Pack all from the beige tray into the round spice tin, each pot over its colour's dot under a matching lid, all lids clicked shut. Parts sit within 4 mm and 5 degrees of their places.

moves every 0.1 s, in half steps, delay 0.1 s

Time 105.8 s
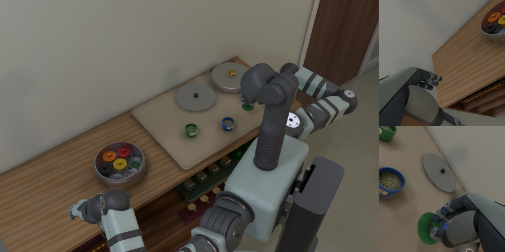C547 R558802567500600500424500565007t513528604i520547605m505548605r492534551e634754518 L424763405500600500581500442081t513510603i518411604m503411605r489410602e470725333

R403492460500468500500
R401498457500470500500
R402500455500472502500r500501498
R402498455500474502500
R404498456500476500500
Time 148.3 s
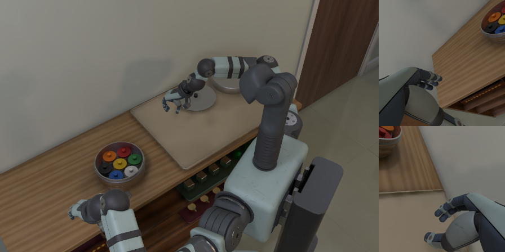C547 R482798558500600500410500545030t513518605i520560605m506560605r492534555e572742551 L424763405500600500581500442081t513510603i518411604m503411605r489410602e470725333

R553498593500526500500
R556498592500528500500
R556500592502528500500
R555504594502528500500e518508500
R551520588500526498500e511514497
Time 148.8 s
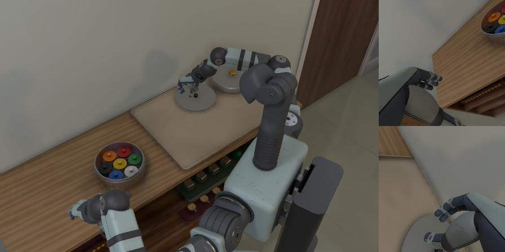C547 R495798580500600500423500564030t513518605i520560605m506560605r492534555e580742551 L424763405500600500581500442081t513510603i518411604m503411605r489410602e470725333

R545542577500524498500
R532556553502518500500
R517560523502512500500
R505546503500506500500
R500522498
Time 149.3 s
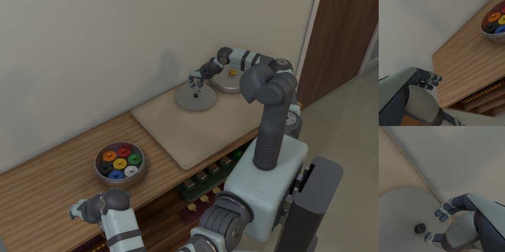C547 R505809597500600500436500577030t513518605i520560605m506560605r492534555e582746551 L424763405500600500581500442081t513510603i518411604m503411605r489410602e470725333

hold
R501498496
hold
R500504498t500503500i500497500m500497500
R499514498t500505499i500498500m500498500
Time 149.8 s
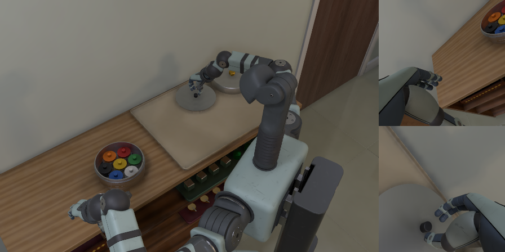C547 R505812597500600500437500577030t513518605i520560605m506560605r492534555e582747551 L424763405500600500581500442081t513510603i518411604m503411605r489410602e470725333

R499522496t500502500i500499500m500499500
R501522496t500503500i500499500m500499500
R500516498t500507499i500497499m500497499r500500499
Rt500499500i500499500m500499500r500499500
Rt500498500
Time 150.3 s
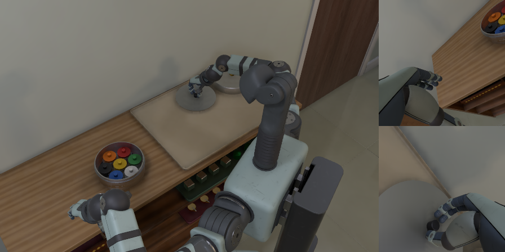C547 R505817597500600500437500577022t513523604i520558605m506558605r492534555e581749551 L424763405500600500581500442081t513510603i518411604m503411605r489410602e470725333

Rt500497501i500500501m500500501r500500501
Rt500499500i500496500m500496500
Ri500495500m500495500
Ri500494500m500495500
Ri500495500m500495500
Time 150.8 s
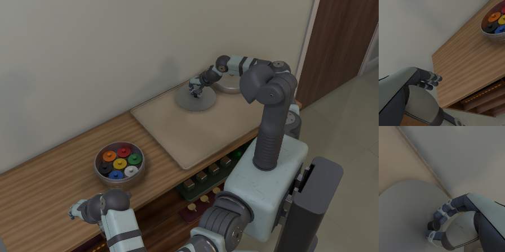C547 R505817597500600500437500577020t513522604i520554605m506554605r492534556e581749551 L424763405500600500581500442081t513510603i518411604m503411605r489410602e470725333

Ri500495500m500495500
Ri500494500m500495500
Ri500499500m500495500
Rm500494500
Rt500504500i499497499m499498499
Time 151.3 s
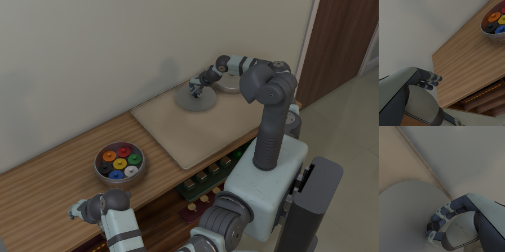C547 R505817597500600500437500577014t513521604i520548606m506548606r492534556e581749551 L424763405500600500581500442081t513510603i518411604m503411605r489410602e470725333

Rt501510498i499494498m499497497r500500498
Rt501511498i499493498m499497497
R502494499t500509498i499495498r500500497
R500472498t500509498
R499442498502496500500r500500498
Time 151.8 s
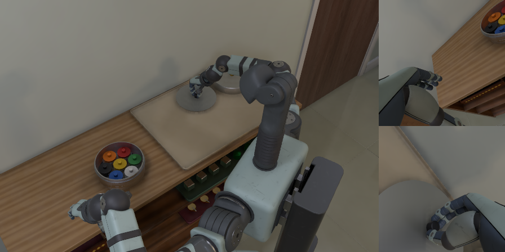C547 R505817597500600500437500577011t513523604i520547605m505546605r492534554e581749551 L424763405500600500581500442081t513510603i518411604m503411605r489410602e470725333

R496416491502490500500t501510497i499494498r500500498
R489406479500488500500r500500498
R467430451500482500500t501511497m500496499r500500498e485486503
R446464427500478500500t501512497i498492497m500495498r500500498
R436488415498476500500r500500498
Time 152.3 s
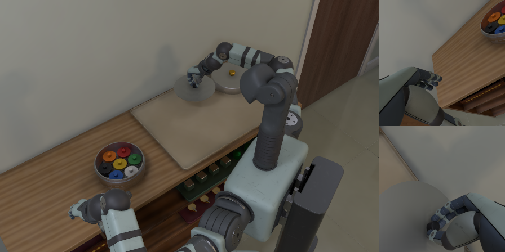C547 R501799592500600501430499571011t512524604i520547605m505547605r492534551e581743551 L424763405500600500581500442081t513510603i518411604m503411605r489410602e470725333

R435496410498476500500t502514496i498490497m500494497r500500498
R437498411500476500500r500501498
R437496411500474500500
R437498411500476502500
R437500411500476502500e443504496
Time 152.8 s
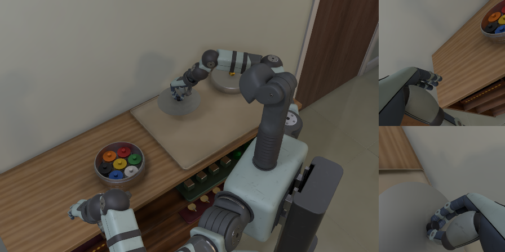C547 R484797569500600500415500553010t512524604i520547606m505546605r492535548e571742551 L424763405500600500581500442081t513510603i518411604m503411605r489410602e470725333

R437498411500478500500r500501499e436506493
R439498413500478500500
R439498413500478500500
R437498411500478500500
R437496411500480500500
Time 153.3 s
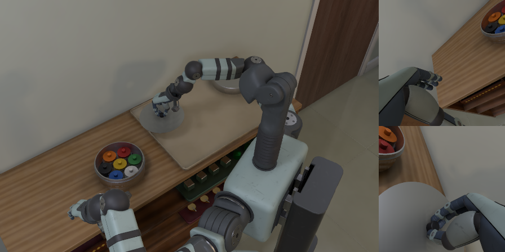C547 R466798545500600500406500534010t512524604i520547606m505546605r492536547e555742549 L424763405500600500581500442081t513510603i518411604m503411605r489410602e470725333

R437496411500480502500e427502472
R439498413500482502500e424504467
R439500413500482500500e426500459
R439498413500482500500e423496452
R439496413500484500500i498490496m500495498e428500450
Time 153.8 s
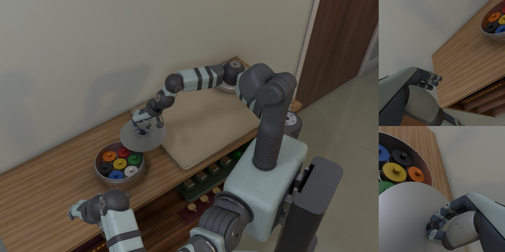C547 R448798522500600500401500517010t512524604i520547606m505546605r492536547e535741541 L424763405500600500581500442081t513510603i518411604m503411605r489410602e470726333

R439494413500484502500e427498443
R442500416500486502500e433498438
R452500429500488500500e448504444
R464494446500490502500e458496455
R484500471e476498473
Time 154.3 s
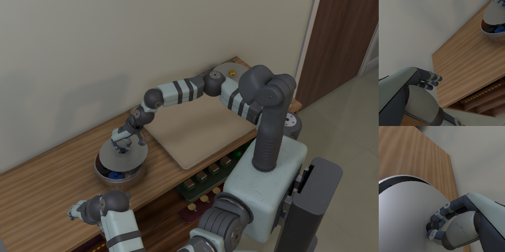C547 R432797499500600500400500503010t512524604i521546606m506546605r492536547e518740526 L424763405500600500581500442081t513510603i518411604m503411605r489410602e470725333

R498500493e490504489
hold
Rt504515496m499495498
hold
hold
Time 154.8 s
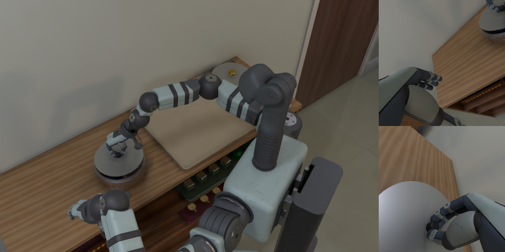C547 R429798496500600500400500501010t512524604i521546606m506546605r492536547e515740523 L424763405500600500581500442081t513510603i518411604m503411605r489410602e470725333

hold
R505496503
hold
Ri497489495m500496498
R502498499
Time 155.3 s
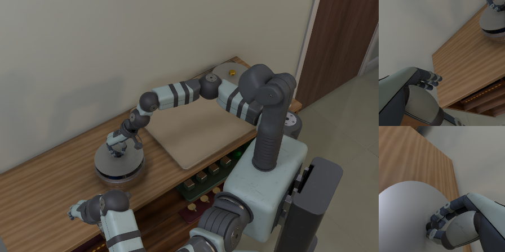C547 R429797496500600500400500501010t513524604i521546606m505546605r492536547e515740523 L424763405500600500581500442081t513510603i518411604m503411605r489410602e470725333

hold
R502506500
R500518500
R500526500
R502524500
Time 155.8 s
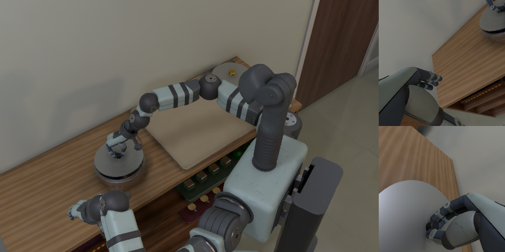C547 R429800496500600500400500501010t513524604i521546605m506546605r492536547e515742523 L424763405500600500581500442081t513510603i518411604m503411605r489410602e470725333

R502514500
Rm499497499
R504500501
hold
hold
hold
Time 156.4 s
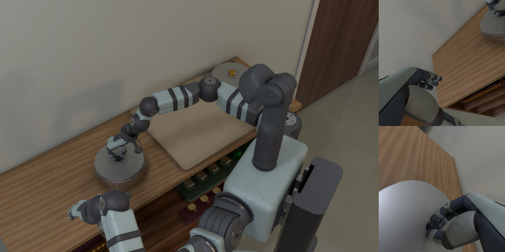C547 R429803496500600500400500501010t513524604i521546605m505545605r492536547e515743523 L424763405500600500581500442081t513510603i518411604m503411605r489410602e470725333

Rt502512497i497492497m500498499
R504498501t501504499i499497499m500499500
R504496501t500499500i500501500m500501500
R502494500
R502484500t500499500m500501500
R506472501t500501500
R517462514500504500500t500499500i500501500m500502500
R532460530500508500500t500496500i500508500m500508500r500499503
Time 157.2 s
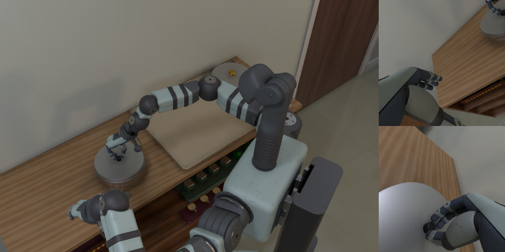C547 R429800496500600500400500501013t513522605i521547606m505547606r492536547e515741523 L424763405500600500581500442081t513510603i518411604m503411605r489410602e470725333

R553470554500512500500t500493500i500512500m500512500r500498505e542494545
R570484575500514500500t500491500i499514500m500514500r500498507
R578496585498516500500t500489500i499513500m500513500
R578498585500516500500t500490500i499511500m500511500r500500504
R577500581500516498500t500494500e571508548
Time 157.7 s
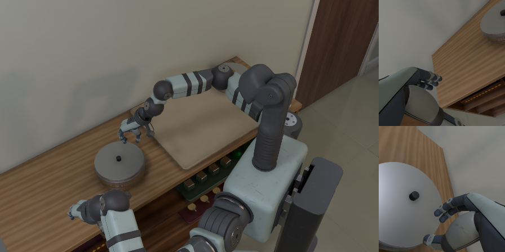C547 R443794511499600500401499512036t513513605i521562606m505562606r492534553e528739536 L424763405500600500581500442081t513510603i518411604m503411605r489410602e470725333

R577498581500518498500t500498500
R579498583500520500500t500501500
R580500585500520500500t500503500
R578498585500520500500
R579498583500522500500e575510520
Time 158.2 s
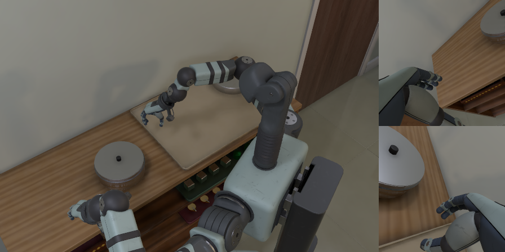C547 R463794533500600500404500529048t512508605i520569606m505569606r492534555e550740547 L424763405500600500581500442081t513510603i518411604m503411605r489410602e470725333

R577498582500524500500
R577500582500524500500
R577498582500524500500
R579500583500524498500
R577498582500526498500
